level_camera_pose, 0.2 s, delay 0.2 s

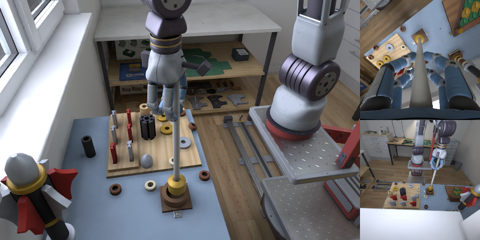R -23 354 469, 1 100 0, -37 0 -93, 11, tips 18 -13 146, 18 14 145, -18 5 142, -18 -5 142. Base. Camera 686, 0 63 78, 100 -1 0
R494589367501600500463500407011t500500500i500500500m500500500r500500500 B500500500

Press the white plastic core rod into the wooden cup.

R493590367501600500463500407000t500517492i500476489m500486493r500514493
